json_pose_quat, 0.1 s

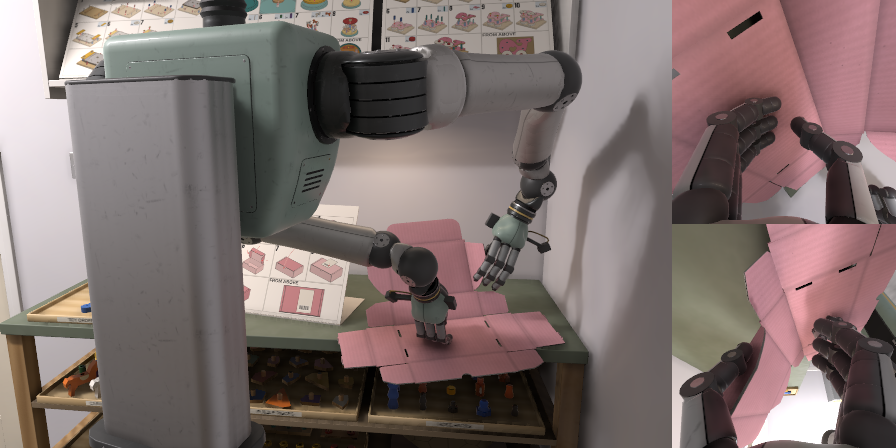R 602 -305 130, -14 44 -89, -95 -30 0, 66, tips 0 -44 144, 23 40 147, 0 40 147, -23 40 147. L 489 -228 31, 64 -6 -77, 76 -7 64, 14, tips 0 17 145, 23 -12 146, 0 -15 146, -23 -16 147. Base. Camera -631 -469 508, 90 39 -21, 40 -92 -2
{"right": {"position": [0.602, -0.305, 0.130], "rotation": [0.138, -0.783, 0.575, 0.192], "gripper": 0.066, "thumb": [0.000, -0.044, 0.144], "index": [0.023, 0.040, 0.147], "middle": [0.000, 0.040, 0.147], "ring": [-0.023, 0.040, 0.147]}, "left": {"position": [0.489, -0.228, 0.031], "rotation": [0.252, 0.694, 0.634, 0.229], "gripper": 0.014, "thumb": [0.000, 0.017, 0.145], "index": [0.023, -0.012, 0.146], "middle": [0.000, -0.015, 0.146], "ring": [-0.023, -0.016, 0.147]}, "base": [0.000, 0.000, 0.000]}

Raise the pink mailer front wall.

{"right": {"position": [0.572, -0.322, 0.126], "rotation": [0.130, -0.816, 0.529, 0.193], "gripper": 0.051, "thumb": [0.000, -0.039, 0.144], "index": [0.023, 0.040, 0.146], "middle": [0.000, 0.039, 0.147], "ring": [-0.023, 0.039, 0.147]}, "left": {"position": [0.490, -0.226, 0.023], "rotation": [0.253, 0.695, 0.634, 0.227], "gripper": 0.023, "index": [0.023, -0.031, 0.151], "middle": [0.000, -0.024, 0.149], "ring": [-0.023, -0.017, 0.147]}}
